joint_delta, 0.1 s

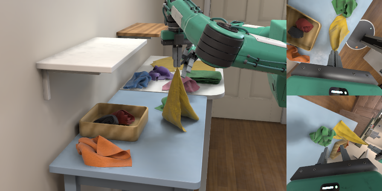R joints 87 65 -90 124 -66 40 21, 494 -131 947, 13 79 -60, -49 58 65, 39. L joints 107 43 -84 110 110 -101 -3, 505 176 1055, -4 -2 -100, -95 -31 4, 2. Torso joints 535. Base. Camera 376 1408 1328, 19 -93 -31, -98 -21 1

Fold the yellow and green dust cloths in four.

R464509525499523478377500 L515466516481519484494501 B500500500
